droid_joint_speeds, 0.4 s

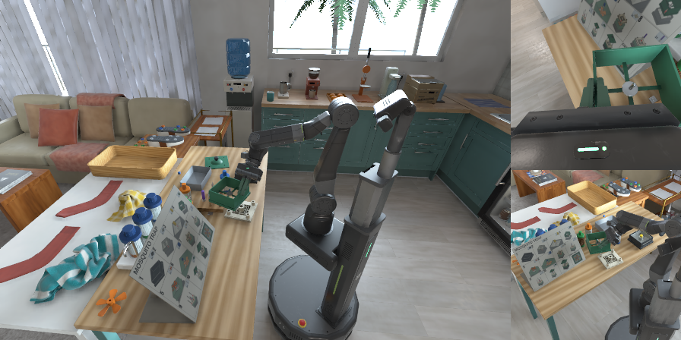R joints -45 5 99 49 63 96, 250 347 215, -27 69 -67, 93 36 -1, 4. Torso joints 384. Base. Camera -425 845 876, 64 -55 -55, -65 -76 0

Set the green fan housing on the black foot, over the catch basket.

[0.40, 0.01, -0.08, -0.08, -0.17, 0.27, 0.97, 0.000, 0.000, 0.000, 0.000]
